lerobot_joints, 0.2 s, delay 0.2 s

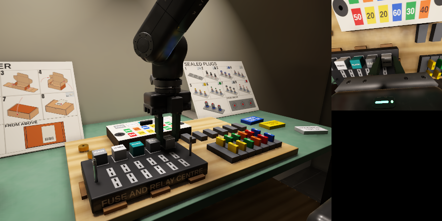R joints -30 41 98 0 41 32, 478 167 75, 0 0 -100, -3 -100 0, 35. Torso joints 466. Camera 71 415 270, 83 -50 -25, -51 -86 0
{"j1.pos": -30.1, "j2.pos": 41.1, "j3.pos": 97.8, "j4.pos": -0.2, "j5.pos": 41.2, "j6.pos": 31.7, "grip.pos": 32, "t1.pos": 465.8}

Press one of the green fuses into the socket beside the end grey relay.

{"j1.pos": -25.7, "j2.pos": 34.2, "j3.pos": 100.7, "j4.pos": -0.2, "j5.pos": 45.2, "j6.pos": 27.3, "grip.pos": 32, "t1.pos": 465.8}
